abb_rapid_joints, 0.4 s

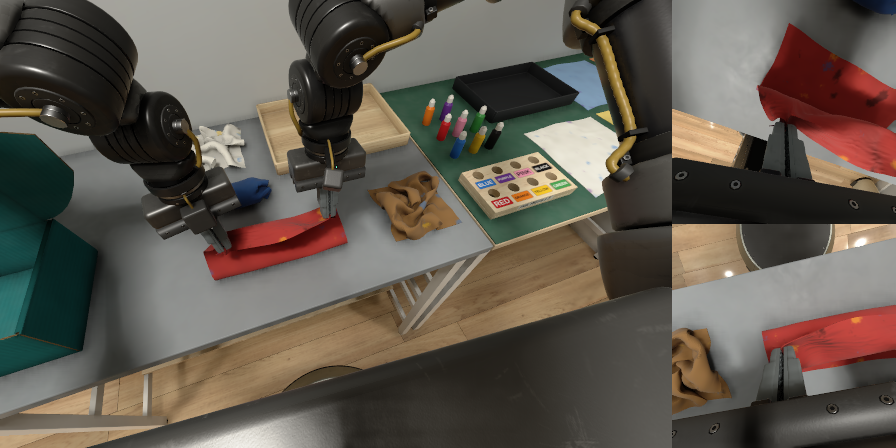R joints 118 13 -111 115 -62 25 7, 422 -77 119, -12 4 -99, -10 99 5, 2. L joints 118 19 -109 124 -62 21 32, 398 109 117, -11 -7 -99, 29 -96 3, 2. Torso joints 629. Base. Head -14 55. Camera 120 -17 514, 56 -14 -82, -24 -97 0
T_ROB_R: MoveAbsJ [117.7,12.6,-110.6,114.8,-62.2,25.2,6.5], vmax, fine, tool0;
T_ROB_R: g_MoveTo 2.4;
T_ROB_L: MoveAbsJ [117.8,19.0,-109.5,124.2,-61.6,21.2,32.5], vmax, fine, tool0;
T_ROB_L: g_MoveTo 2.0;
Set_torso [628.6];
Set_base [0.0,0.0,0.0];
Set_head [-13.9,55.1];

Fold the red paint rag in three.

T_ROB_R: MoveAbsJ [115.6,10.0,-113.9,102.6,-63.4,30.4,-3.2], vmax, fine, tool0;
T_ROB_R: g_MoveTo 4.2;
T_ROB_L: MoveAbsJ [115.5,18.6,-112.4,113.3,-62.9,25.9,21.7], vmax, fine, tool0;
T_ROB_L: g_MoveTo 4.1;
Set_base [-0.1,0.0,0.0];
